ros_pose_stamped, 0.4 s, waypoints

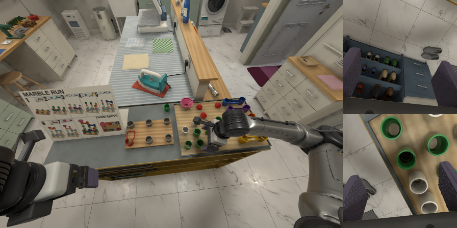R 355 -233 153, 14 26 -96, 89 -46 0, 94. L 299 205 339, 0 0 -100, 0 -100 0, 94. Base. Head -18 57. Camera 226 -21 657, 51 -17 -84, -31 -95 0
right_pose: {position: {x: 0.3551, y: -0.2325, z: 0.1532}, orientation: {x: -0.844, y: -0.516, z: -0.127, w: 0.076}}
right_gripper: {position: 0.0940}
left_pose: {position: {x: 0.2995, y: 0.2051, z: 0.3388}, orientation: {x: 1.000, y: 0.000, z: 0.000, w: 0.000}}
left_gripper: {position: 0.0940}
base: {forward: 0.0000, left: 0.0000, turn_left: 0.000}
head: {pan: -0.313, tilt: 1.003}

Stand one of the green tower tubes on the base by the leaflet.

right_pose: {position: {x: 0.3607, y: -0.2122, z: 0.1462}, orientation: {x: -0.844, y: -0.515, z: -0.128, w: 0.076}}
left_pose: {position: {x: 0.2996, y: 0.2051, z: 0.3389}, orientation: {x: 1.000, y: 0.000, z: 0.000, w: 0.000}}
base: {forward: 0.0000, left: 0.0002, turn_left: 0.000}
